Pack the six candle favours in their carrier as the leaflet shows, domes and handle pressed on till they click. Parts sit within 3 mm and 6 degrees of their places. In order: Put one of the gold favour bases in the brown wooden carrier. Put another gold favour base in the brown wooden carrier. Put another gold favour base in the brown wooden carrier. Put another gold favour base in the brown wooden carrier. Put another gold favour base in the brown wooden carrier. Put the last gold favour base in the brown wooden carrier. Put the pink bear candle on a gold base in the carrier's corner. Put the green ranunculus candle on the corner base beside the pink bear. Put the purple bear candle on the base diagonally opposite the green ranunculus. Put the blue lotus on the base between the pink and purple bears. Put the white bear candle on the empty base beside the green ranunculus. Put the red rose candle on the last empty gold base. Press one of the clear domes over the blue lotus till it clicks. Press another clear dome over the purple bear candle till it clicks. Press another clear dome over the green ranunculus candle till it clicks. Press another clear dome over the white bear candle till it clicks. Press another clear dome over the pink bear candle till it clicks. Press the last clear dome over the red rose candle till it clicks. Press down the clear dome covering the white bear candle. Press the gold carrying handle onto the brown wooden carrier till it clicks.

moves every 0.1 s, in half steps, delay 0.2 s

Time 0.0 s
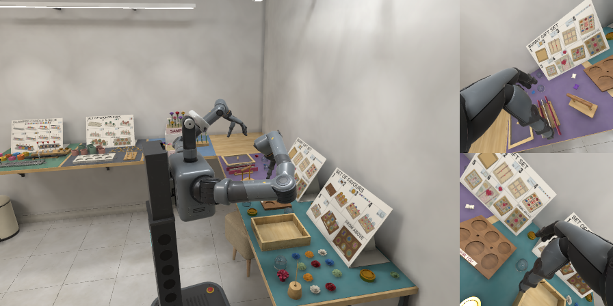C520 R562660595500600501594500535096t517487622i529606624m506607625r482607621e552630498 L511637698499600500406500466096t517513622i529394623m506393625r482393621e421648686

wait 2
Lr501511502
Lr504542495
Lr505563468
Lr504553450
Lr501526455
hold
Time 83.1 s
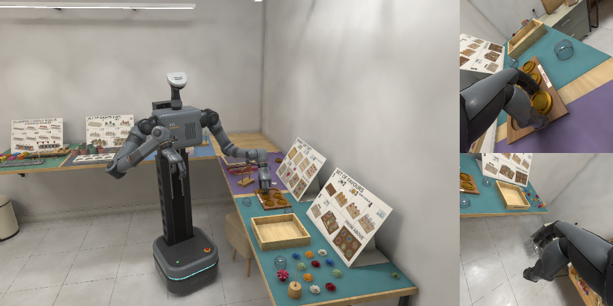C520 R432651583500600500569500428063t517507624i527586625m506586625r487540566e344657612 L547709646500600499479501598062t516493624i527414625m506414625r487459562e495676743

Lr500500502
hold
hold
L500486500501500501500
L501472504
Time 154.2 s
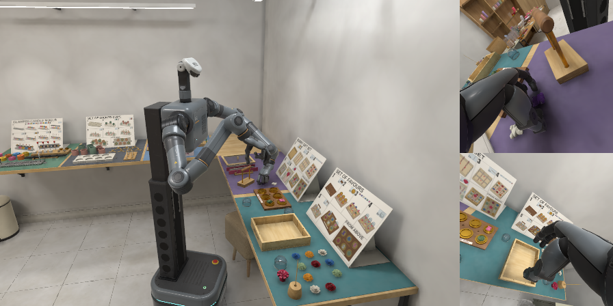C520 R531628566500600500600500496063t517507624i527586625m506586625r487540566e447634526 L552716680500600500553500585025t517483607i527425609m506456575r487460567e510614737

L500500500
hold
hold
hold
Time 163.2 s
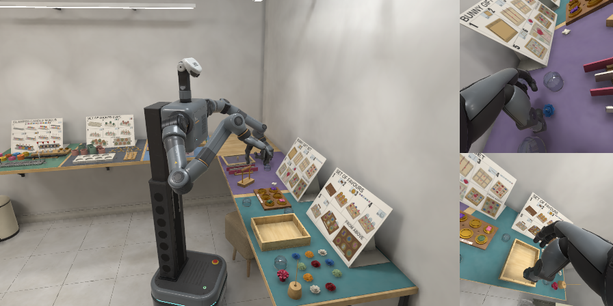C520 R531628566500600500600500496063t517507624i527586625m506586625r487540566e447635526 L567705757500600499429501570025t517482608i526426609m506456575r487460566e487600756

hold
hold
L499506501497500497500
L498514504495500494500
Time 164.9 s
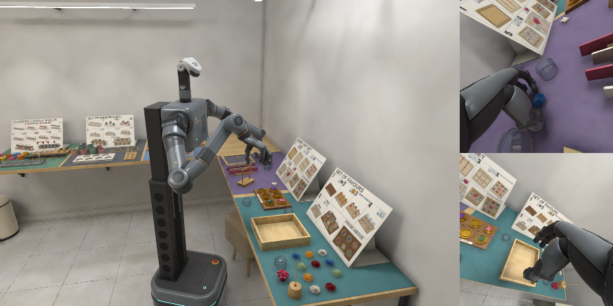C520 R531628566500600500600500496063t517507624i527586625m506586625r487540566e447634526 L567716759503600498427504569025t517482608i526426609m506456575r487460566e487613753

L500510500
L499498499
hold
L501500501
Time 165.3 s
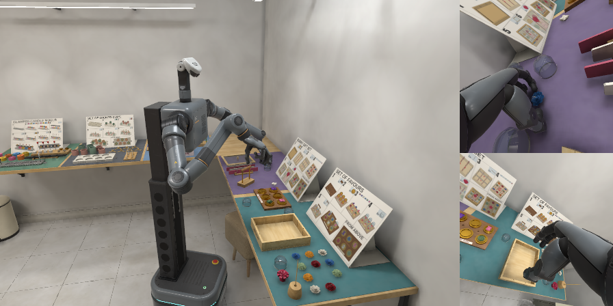C520 R531628566500600500600500496063t517507624i527586625m506586625r487540566e447634526 L567718759503600498427504569025t517482607i526426609m506456575r487460566e488615751

hold
hold
hold
L500502497
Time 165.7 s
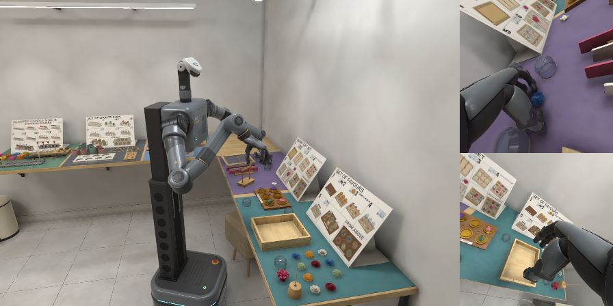C520 R531628566500600500600500496063t517507624i527586625m506586625r487540566e447634526 L567718759503600498428504569025t517482607i526426609m506456575r487460566e488615752

L502502496t500497500i500503500
Lt500492500i499509499
L501502499t500488500i499512499
Li499508500
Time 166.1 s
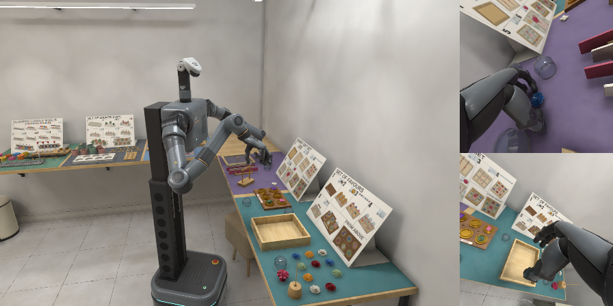C520 R531628566500600500600500496063t517507624i527586625m506586625r487540566e447634526 L567718759503600498428504569025t517482607i526426609m506456575r487460566e488615752

Lt500499501i500500499
Lt501504500i500500499m500500499r500500499
Lm500500498r500500498
hold
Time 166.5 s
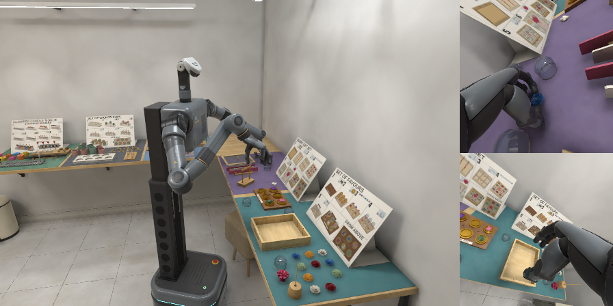C520 R531628566500600500600500496063t517507624i527586625m506586625r487540566e447634526 L567718759503600498427504569015t516476608i526433610m506456575r487460566e488615752

Lt500501500i500503500m500500498
hold
Lr500500499
Lt500499500
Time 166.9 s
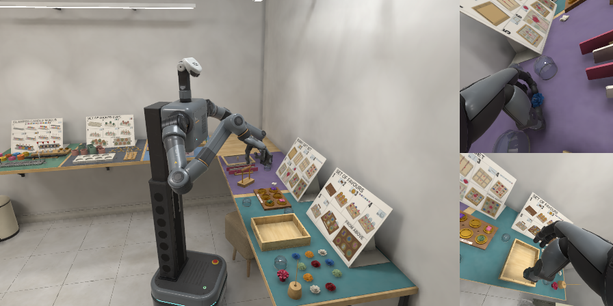C520 R531628566500600500600500496063t517507624i527586625m506586625r487540566e447634526 L567718759503600498428504569018t517479607i526433609m506456573r487460565e488615752

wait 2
L500496500503502503500
L501488499504502504500
L503476497503502503500
L502464496501504501500
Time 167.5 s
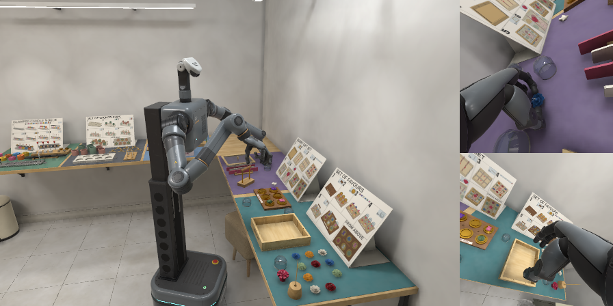C520 R531628566500600500600500496063t517507624i527586625m506586625r487540566e447634526 L567717759501600499428502569017t517478607i526434609m506456572r487460564e488614752

L499452490500508500500
L500444482500510500500
L500440467500512500500
L503438452500514500500
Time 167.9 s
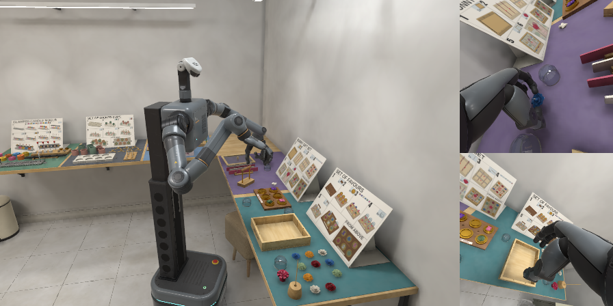C520 R531628566500600500600500496063t517507624i527586625m506586625r487540566e447634526 L567709757500600500431500572017t517478608i526434609m506456572r487460564e487608755

L504442435499516501500e501446507
L502448421499518501500
L501458408500518500500
L502466400500518500500
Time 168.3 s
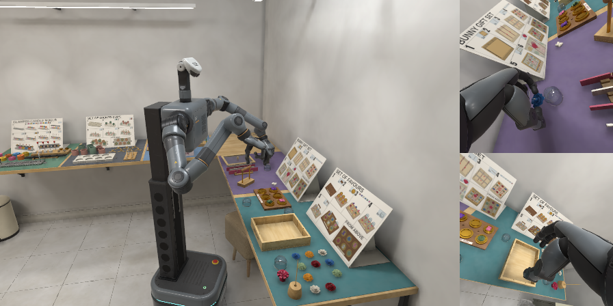C520 R531628566500600500600500496063t517507624i527586625m506586625r487540566e447634526 L567696746500600500439500579017t517478608i526434609m506456572r487460564e485596757

L500476395499518501500
L501482392499518501500
L502490391500520500500
L503494393499520499500e523512490
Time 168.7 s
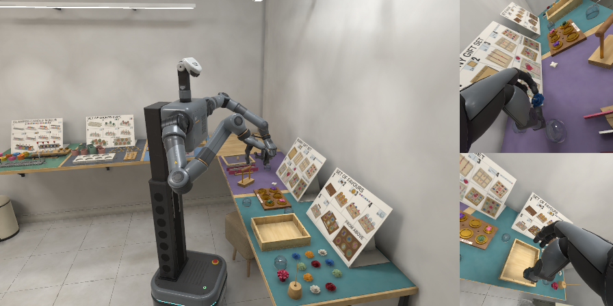C520 R531628566500600500600500496063t517507624i527586625m506586625r487540566e447634526 L567689724500600500450500587017t517478608i526434609m506456572r487460564e486590757

L502498394499518499500
L501502392500518500500
L501508392500518500500
L502510391500518500500
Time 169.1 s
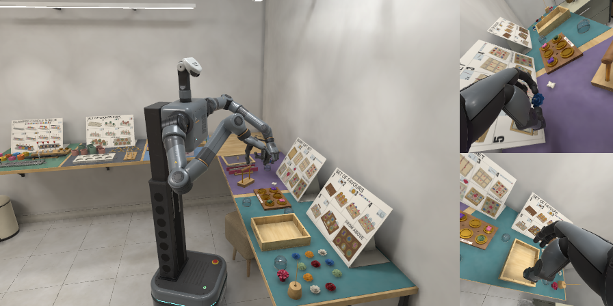C520 R531628566500600500600500496063t517507624i527586625m506586625r487540566e447634526 L568688700500600500464500593017t517478608i526434609m506456572r487460564e492593755

L502512391500518500500
L502514394500518500500
L499518394499518499500e545542454
L500520395499518499500
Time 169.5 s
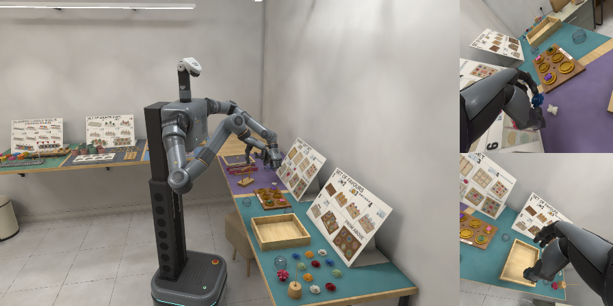C520 R531628566500600500600500496063t517507624i527586625m506586625r487540566e447634526 L568691676500600500477500597017t517478608i526434609m506456572r487460564e500603749

L502522400499518499500
L501524405500516500500
L501526414500516500500
L499526421500514500500
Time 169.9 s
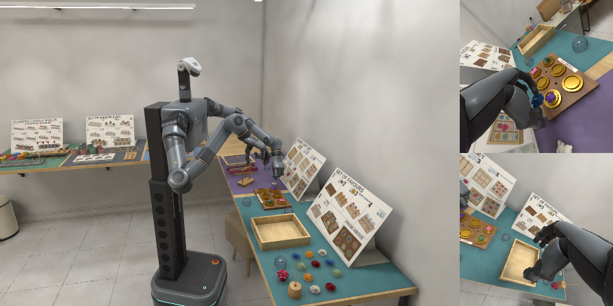C520 R531628566500600500600500496063t517507624i527586625m506586625r487540566e447634526 L569695654500600500491500600017t517478608i526434609m506456572r487460564e509613738

L500526433499512499500
L499524445499510499500
L500524457500508500500
L500522467500506500500
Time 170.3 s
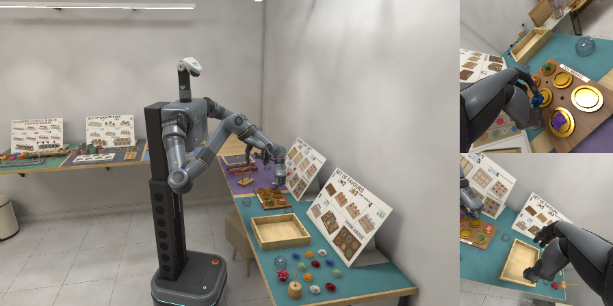C520 R531628566500600500600500496063t517507624i527586625m506586625r487540566e447634526 L569701638500600500501500600017t517478608i526434609m506456572r487460564e516620725

L500520479499504499500
L499516490499504499500
L499510499
hold
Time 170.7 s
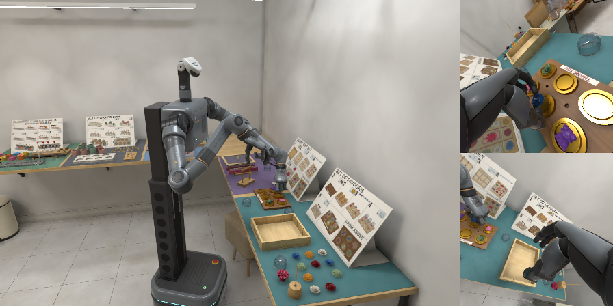C520 R531628566500600500600500496063t517507624i527586625m506586625r487540566e447634526 L569706631500600499506501600017t517478608i526434609m506456572r487460564e518624717

L500500500
hold
hold
L503504500
L506510500
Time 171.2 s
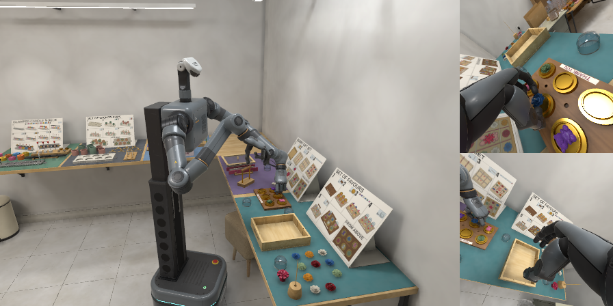C520 R531628566500600500600500496063t517507624i527586625m506586625r487540566e447634526 L569707631500600499507501600017t517478608i526434609m506456572r487460564e518625716

L506512500
L503512500
L500512500
L499508499
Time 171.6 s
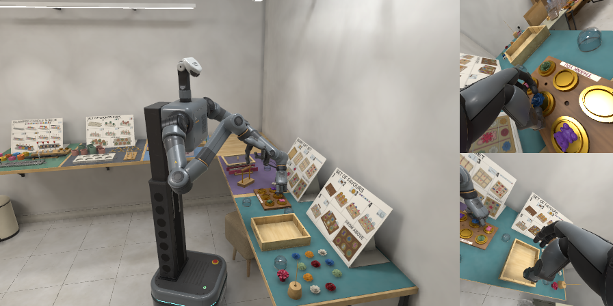C520 R531628566500600500600500496063t517507624i527586625m506586625r487540566e447634526 L570709631500600499506501600017t517478608i526434609m506456572r487460564e518626715

L500504500i500501500
Lt500501500i500499500
Lt500502500i500498500
Lt500503500i500498500
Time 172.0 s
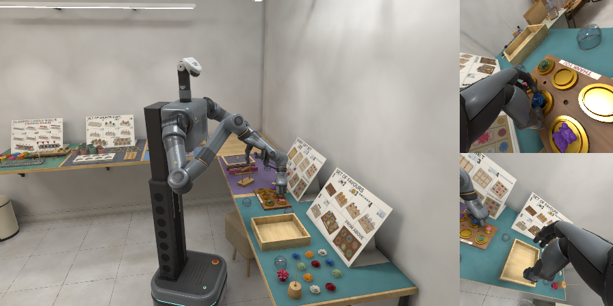C520 R531628566500600500600500496063t517507624i527586625m506586625r487540566e447634526 L570710631500600499507501600017t517478608i526434609m506456572r487460564e518627714

Lt500503500i500497500
Lt500504500i501493500m500500501r500500501
Lt500501500
Li500496500r500500502
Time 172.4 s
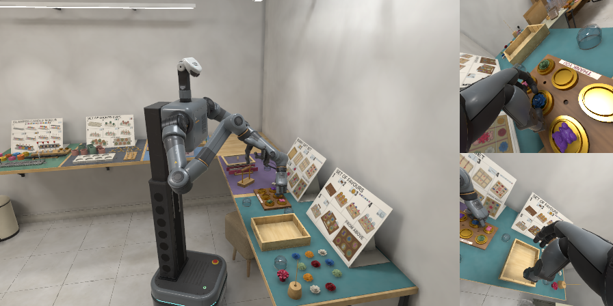C520 R531628566500600500600500496063t517507624i527586625m506586625r487540566e447634526 L570710631500600499507501600022t517482607i526431609m506456572r487460564e518627714

Lm500500502
Lt500499500
Lr500500501
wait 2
L500486500503498500500e508484506
L500474503503496500500e508480515
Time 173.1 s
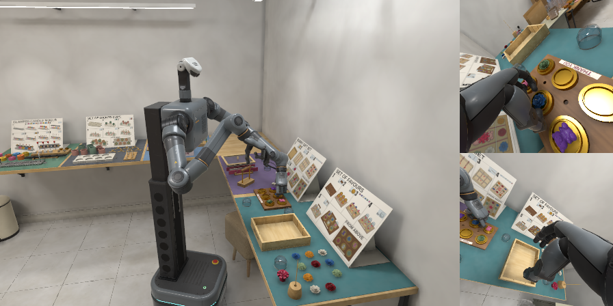C520 R531628566500600500600500496063t517507624i527586625m506586625r487540566e447634526 L570710631500600499507501600025t517482608i526426610m506456575r487460566e518627714

L502472514503486500500
L501476528500476500500t500501500i500499499
L502482541500470500500
L502488547500466500500
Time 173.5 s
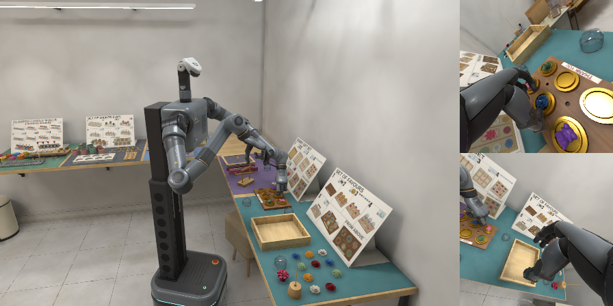C520 R531628566500600500600500496063t517507624i527586625m506586625r487540566e447634526 L570706632500600501501499600024t517482607i526426610m506456575r487460566e519623717

L503492548500464500500
L501494550500466500500
L503496551500466500500
L503498551499464499500
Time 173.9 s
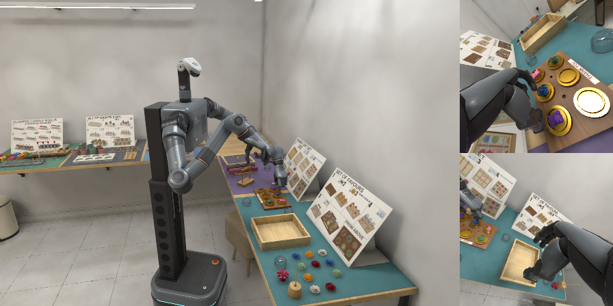C520 R531628566500600500600500496063t517507624i527586625m506586625r487540566e447634526 L571703642500600501476499597026t517483607i527425609m506456575r487460566e514621728

L501498550499464499500
L501500550500466500500
L503500551501466499500
L503502551501464499500
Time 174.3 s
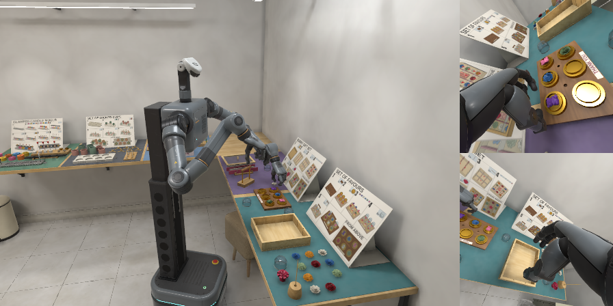C520 R531628566500600500600500496063t517507624i527586625m506586625r487540566e447634526 L571702653500600500452500587026t517483608i527425609m506456575r487460566e506621737

L503502551500464500500
L503504551500464500500
L501506550500466500500
L500506548500466500500
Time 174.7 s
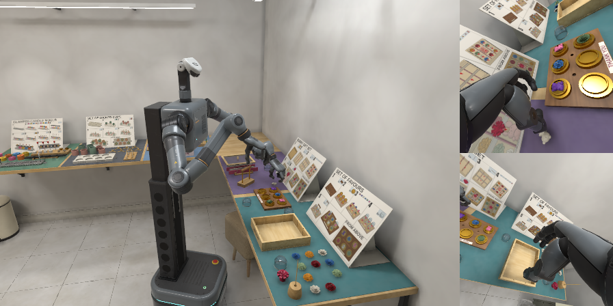C520 R531628566500600500600500496063t517507624i527586625m506586625r487540566e447634526 L572702664500600500430500572026t517483608i527425609m506456575r487460566e497623742

L502508547501468499500
L502510541501470499500
L501512531500476500500
L502514520500482500500
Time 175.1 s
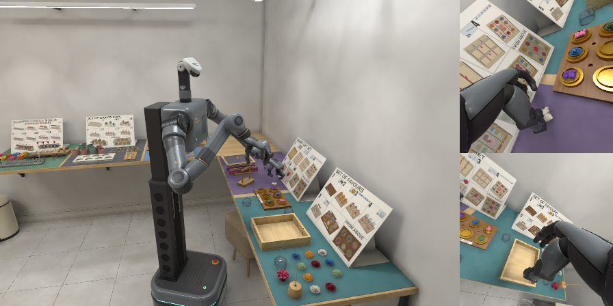C520 R531628566500600500600500496063t517507624i527586625m506586625r487540566e447634526 L572703674500600500414500551026t517483608i527425609m506456575r487460566e489626745

L501508510
L500502503
hold
hold
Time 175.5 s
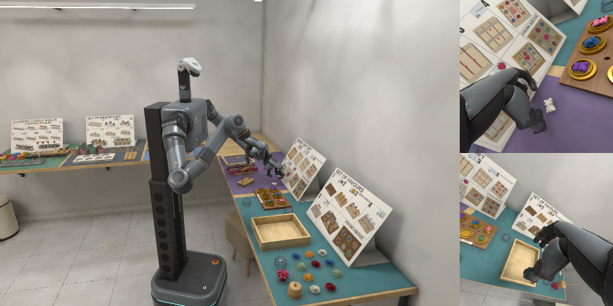C520 R531628566500600500600500496063t517507624i527586625m506586625r487540566e447634526 L572706679500600500408500539026t517483608i527425609m506456575r487460566e485629745

L497506497500502500500
L493516495500504500500
L493526495500504500500
L495534497
L496536498500502500500
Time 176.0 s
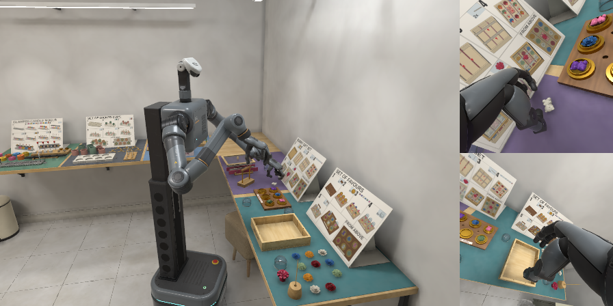C520 R531628566500600500600500496063t517507624i527586625m506586625r487540566e447634526 L572707678500600500409500541026t517483608i527425609m506456575r487460566e485630745

L497534500
L500520500
hold
hold
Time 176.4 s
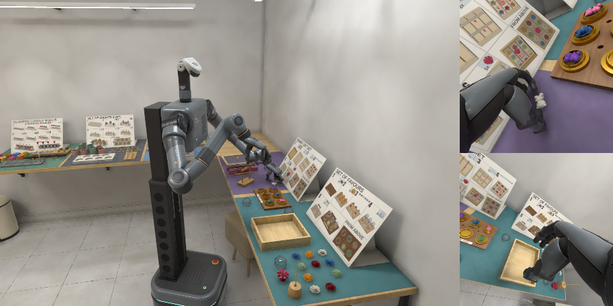C520 R531628566500600500600500496063t517507624i527586625m506586625r487540566e447634526 L571715678500600500409500542026t517483608i527425609m506456575r487460566e484634742

hold
L500502503
L501508501
L500512500
L499510499
